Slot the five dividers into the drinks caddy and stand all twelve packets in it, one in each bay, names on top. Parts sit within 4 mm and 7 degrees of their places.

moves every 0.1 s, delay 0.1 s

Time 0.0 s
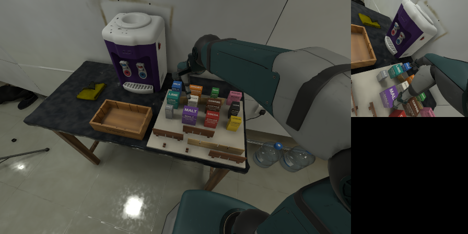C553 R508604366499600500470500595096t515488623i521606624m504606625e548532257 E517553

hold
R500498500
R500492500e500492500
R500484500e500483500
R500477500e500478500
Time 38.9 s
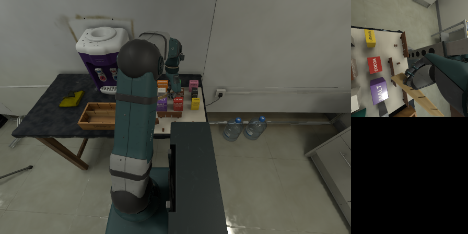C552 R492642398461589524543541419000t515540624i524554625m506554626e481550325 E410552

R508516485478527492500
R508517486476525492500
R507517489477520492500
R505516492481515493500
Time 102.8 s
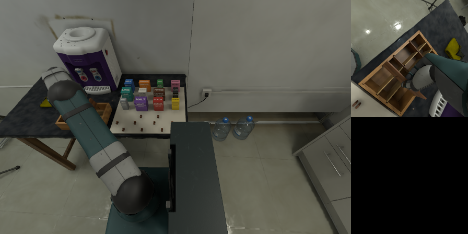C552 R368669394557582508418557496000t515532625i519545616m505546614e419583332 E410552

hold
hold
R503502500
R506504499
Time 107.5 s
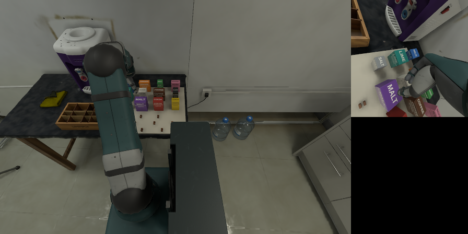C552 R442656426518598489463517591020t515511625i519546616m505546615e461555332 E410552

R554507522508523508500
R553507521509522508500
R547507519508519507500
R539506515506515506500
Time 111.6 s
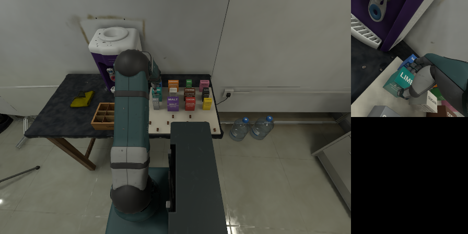C552 R468671438501600500499500600056t515512625i524582626m507582626e471563340 E410552

Rt501505499m500496499
Rt502523496i499490499m499489497
R500498500t503537490i499483497m499482495
R500487500t502533492m499484495
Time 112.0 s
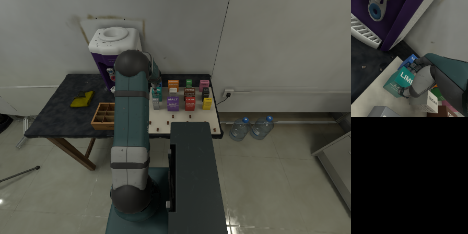C552 R468671438501600500499500600051t516514624i524580626m507579625e471563340 E410552

R500474500t501528494m500483496
R500462499t500520497i499488499m500487498
R500455498t500514498i499492499m500491499
R500455490t500511499i500494500m500493499
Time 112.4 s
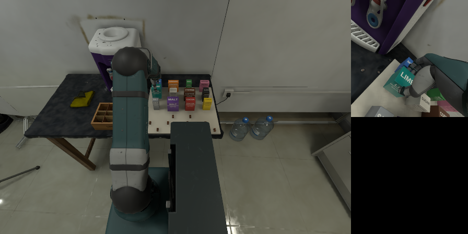C552 R468659438501600500499500600049t515514624i524578626m507578625e471557334 E410552

R500461480t500508499i500496499m500495499
R499475467t500506499i500497499m500496499
R499489457t500505499
R500498452t500504500i500498500m500497500
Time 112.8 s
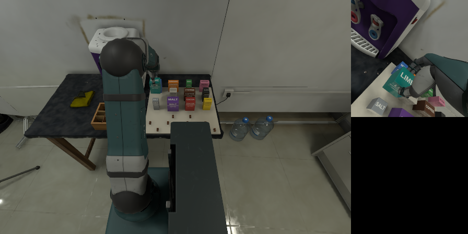C552 R468645430501600500499500600051t515513624i524578625m507578626e471549325 E410552

R500501453
R500502459t501508499m500497499
R500501468t501510499i499497500m499496499
R500501482m499495499
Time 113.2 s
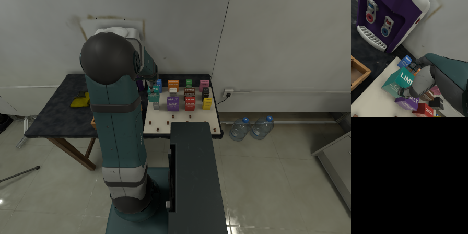C552 R468645409501600501499499600052t515512624i524579625m507579626e471539309 E410552

R500500493t500508500
Rm500495499
hold
Rt500507500m500496499 B501500500
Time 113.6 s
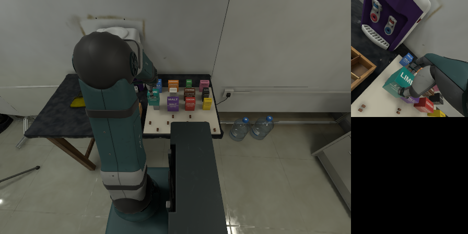C552 R468645406501600500499500600052t515513624i523579625m506578626e471539307 E410552

B509500500
B523500500
Rt501510499i500496500m500495499 B539500500
R497500500t501512499 B550500500
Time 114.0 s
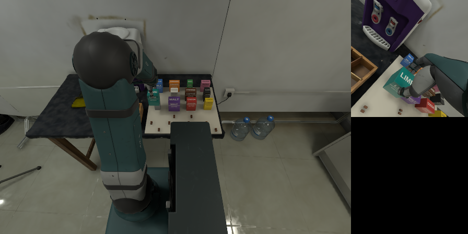C552 R468645406501600500499500600052t515512625i523579625m506578626e470539307 E410552

B555500500
Rt500509499 B554500500
Rt500507499i500497499m500496499 B547500500
Rt500505499 B535500500
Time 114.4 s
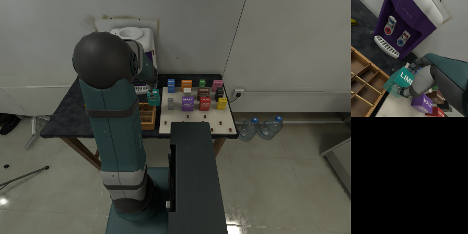C552 R468645406501600500499500600051t515513625i524579626m506578626e471539307 E410552

Rt500504500i500498500m500497500 B519500500
Rt500505500i500498500
Rt500509499i500497500m500496499
Rt500511499i500496500m500495499
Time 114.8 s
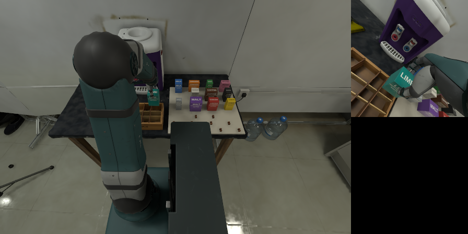C552 R468645406501600500500500600052t515512625i524579626m506578626e471539307 E410552

hold
Rt500508500
Rt500507500i499497500m500496499
Rt500505500
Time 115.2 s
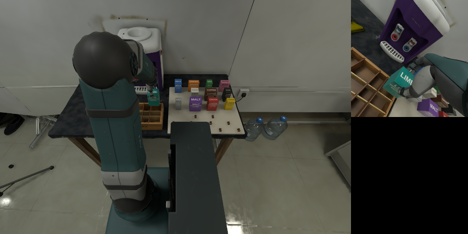C552 R468645406501600500499500600051t515513625i524579626m507578626e471539307 E410552

Rt500504499i500498499m500497499
hold
Rt500507499
R500502500t501511499i500497500m500496499
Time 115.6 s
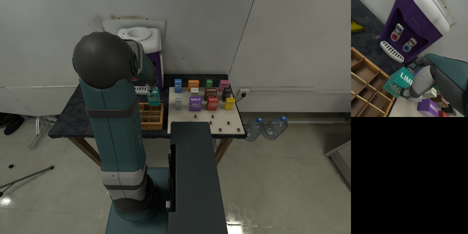C552 R468645406501600500499500600052t515512624i524578625m507578625e471539307 E410552

R502510500t501512499i499496500m500495499
R503519500
R503523500t500509500
R501521500t500508500
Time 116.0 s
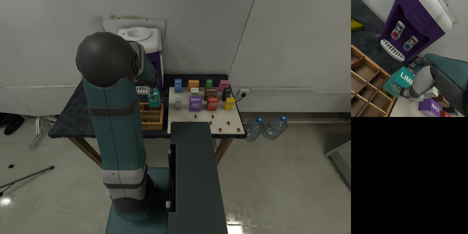C552 R469650406501600500500500600051t515513624i524579625m507579625e471540310 E410552

R500512500501500500500t500507500i500496500m500495499
R500504500m500496499
Rt500507499i500498499
hold
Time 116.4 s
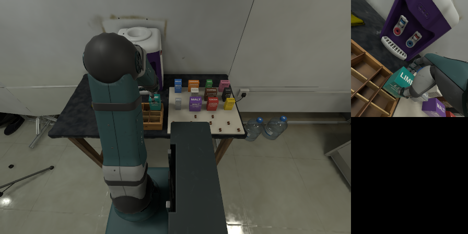C552 R469656406501600500500500600051t515512625i524578626m507578625e472542314 E410552

R500500500
R500504500t501510499i500496500m500495499
R500509500499500500500t501511499
R500517500i499495500m500494499
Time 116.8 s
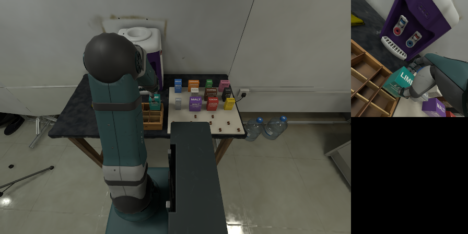C552 R469657406501600500500500600051t515513624i524579625m507578625e472542315 E410552

R500524500t500510499
R500528499t500509500i499496500m499495499
R500527499t500508500i500497500
R500517499t500507500m500496499
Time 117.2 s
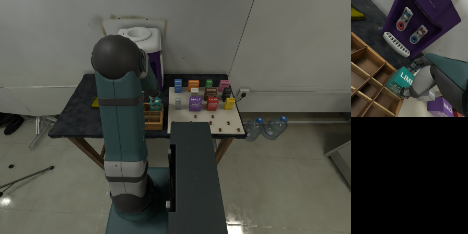C552 R469667406501600499500501600051t515513624i523579625m507578625e472547322 E410552

hold
Rt500507499
Rt500509499
Rt500507500m500497500
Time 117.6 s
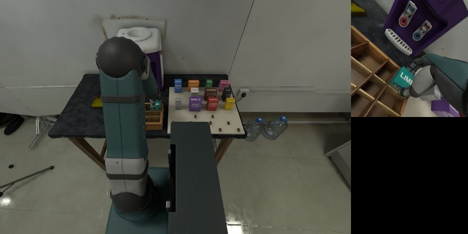C552 R469670406501600500500500600052t515512625i524579625m507578625e472548323 E410552

Rt500502500i500499500m500499500
Rt500498500i500501500m500501500
Rt500496500i500504500m500503500
Rt500495500i500507500m500507500
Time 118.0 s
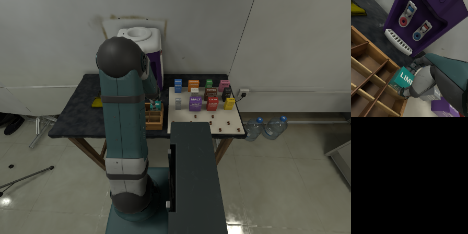C552 R469670406501600500500500600053t515511625i524579626m507579626e472548323 E410552

R500500500t500491500i500510500m500511500
Rt500494500m500508500
Rt500497500
hold
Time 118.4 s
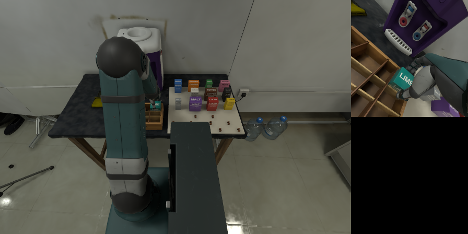C552 R469670406501600500500500600071t515503625i524589626m507589626e472548323 E410552

hold
R500498500
R500489500
R500480502
R498474509
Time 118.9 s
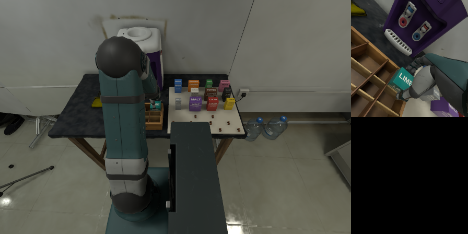C552 R469668406501600500500500600072t515503625i524590626m507590626e472547322 E410552

R495475518
R494485523501500501500
R494496521
R496500512
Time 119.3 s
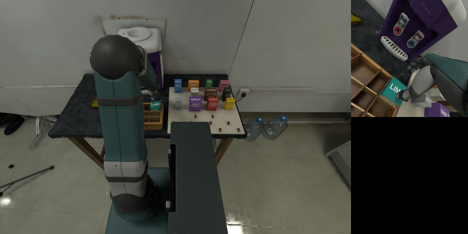C552 R468659412500600500500500600072t515503625i524590626m507590626e471545320 E410552

R498500504
hold
R500500500
B499500500
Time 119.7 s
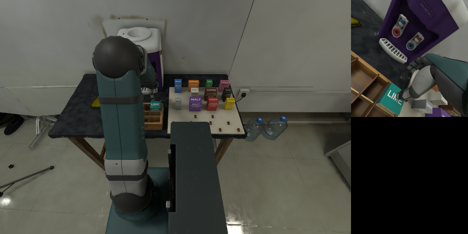C552 R467659415500600501500499600072t515503625i524590626m507590626e471547322 E410552

B494500500
B485500500
B474500500
B463500500
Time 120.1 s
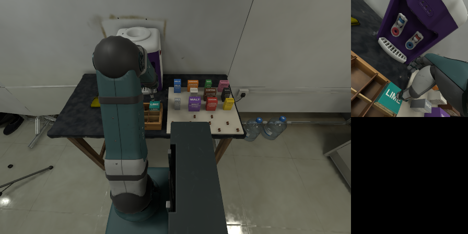C552 R467659415500600501500499600072t515503625i524590626m507590626e473547322 E410552

B454500500
B447500500
B441500500
B436500500
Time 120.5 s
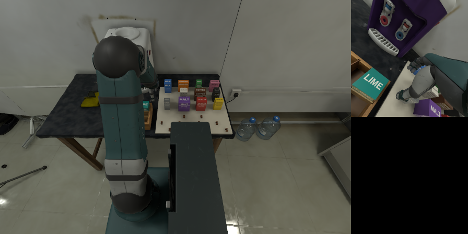C552 R467659415500600501500499600072t515503625i524590626m507590626e471547322 E410552

B433500500
B431500500
B431500500
B433500500
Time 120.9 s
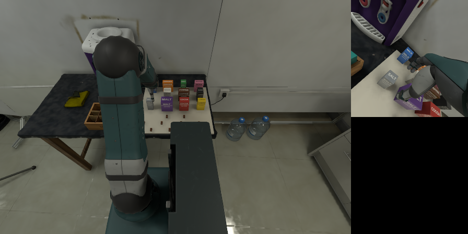C552 R467659415500600501500499600072t515503625i524590626m507590626e474547322 E410552

B436500500
B442500500
B449500500
B457500500
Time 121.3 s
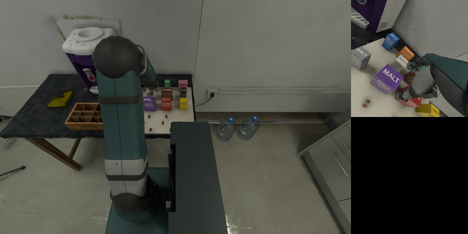C552 R466659415500600501500499600072t515503625i524590626m507590626e470547322 E410552

B466500500
B475500500
B486500500
hold
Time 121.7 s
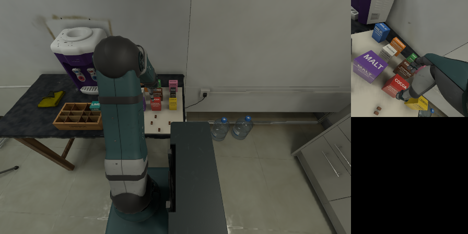C552 R466659415500600501500499600072t515503625i524590626m507590626e471547322 E410552

hold
hold
hold
R500511501t500503500i500496500m499495500
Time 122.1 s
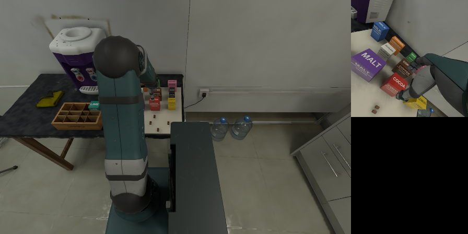C552 R467659415500600501500499600072t515503625i524590626m507590626e471547322 E410552

R499522501t500511500i500489500m499488500
R499527501499500500500i500488500m500488500
R500525500t500510500i500488500m500488500
R500515500t500509500i500495500m500494500
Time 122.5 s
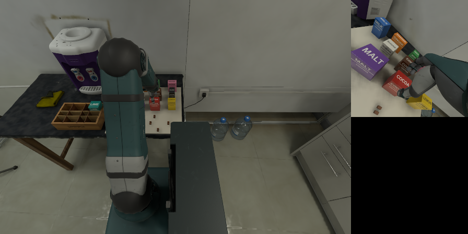C552 R466668416500600500499500600052t515513625i524579626m506578626e471551328 E410552

Rt500503500m500499500
Rt501508499i499494499m500494498
R500500500t502521495i499487498m500487496
Rt503535488i498480495m499480493
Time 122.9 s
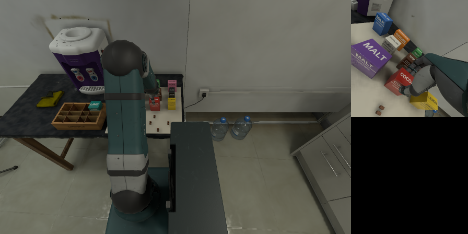C552 R466670416500600500499500600040t515519625i523573625m506573625e471552329 E410552

R500498500t502531491i499484496m499484495
R500487500t502525493i499485497m499485496
R500473500t501519496i499488498m500488497
R500461500t501513498i499492499m500491498
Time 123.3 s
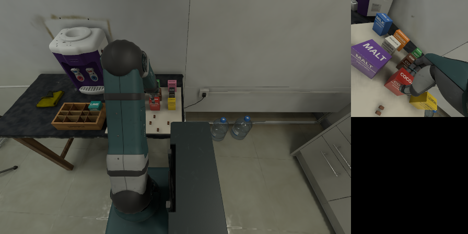C552 R466667416500600500500500600037t515520624i524572625m506571625e471549325 E410552

R500454498t500510498i499494499m500494498
R500455489t500507499i500496499m500495499
R500462477t500506499i500497499m500496499
R501477464t500505499i500498499m500497499
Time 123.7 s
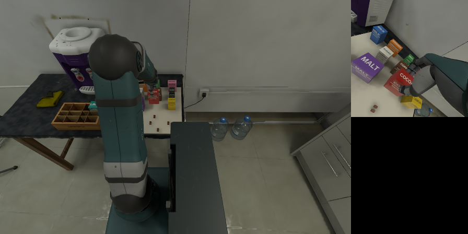C552 R466651414500600500500500600039t515518624i524571626m507571625e471543316 E410552

R501491455t500504500
R501499452t500503500i500499500
R501501452t501505499i500498500
R501501457t501508499
